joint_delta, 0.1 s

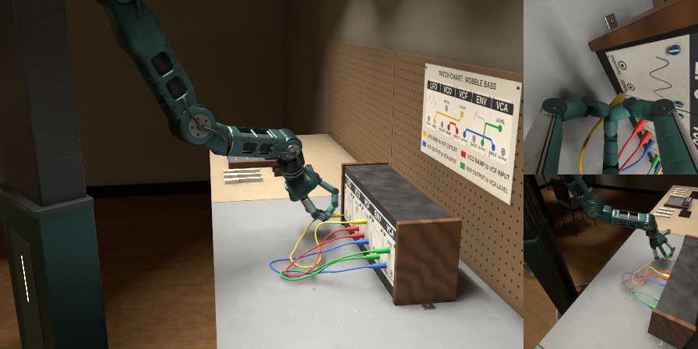R joints 11 19 60 19 -56 64, 584 -126 56, 45 -48 -75, -16 -87 47, 2, tips 0 -10 136, 5 3 134, -9 5 136. Torso joints 821. Base. Camera -482 -1096 576, 62 73 -27, 76 -65 -2

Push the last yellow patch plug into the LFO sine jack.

R498506475491535497498t500505497i497498498m506496495 B500500500
